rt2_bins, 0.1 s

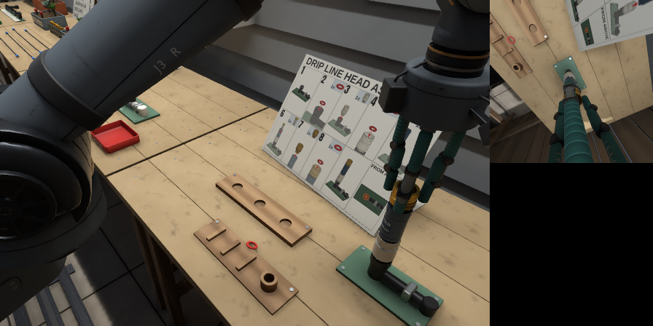R 498 -410 217, 0 1 -100, 100 -1 0, 45. Base. Camera 45 -420 557, 67 46 -59, 55 -83 -2

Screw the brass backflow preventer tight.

0 128 128 128 128 128 129 194 128 128 128
